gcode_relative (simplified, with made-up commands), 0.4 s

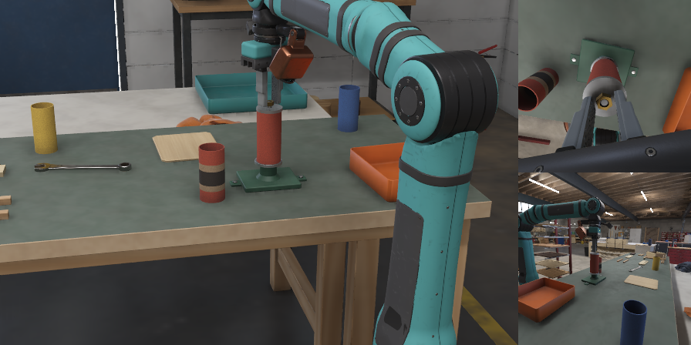R 522 203 1085, 0 0 -100, 59 -81 0, 25. Camera -1025 277 1537, 93 -3 -37, -3 -100 1

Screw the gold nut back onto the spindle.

G91 G1 X0.2 Y0.1 Z-0.3 A0.0 B0.1 C21.6 S24.7
